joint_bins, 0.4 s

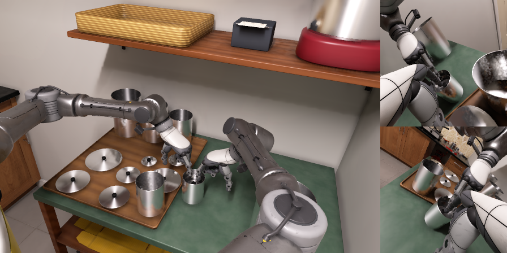R joints 83 22 -73 65 117 -65 -59, 673 90 103, 0 0 -100, -34 94 0, 62, tips 10 -3 134, 17 104 136, 7 47 80, -11 43 71. L joints 53 64 -52 109 92 -57 -21, 627 223 103, 1 0 -100, -34 94 0, 62, tips 10 3 134, 16 -104 135, 7 -47 80, -11 -44 71. Torso joints 748. Base. Camera 153 -344 733, 58 62 -52, 75 -66 5

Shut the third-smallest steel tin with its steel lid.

131 130 131 131 129 124 132 152 128 128 128 128 128 128 128 128 128 128 128 128 132 130 131 130 132 123 131 153 128 128 128 128 128 128 128 128 128 128 128 128 128 128 128 128
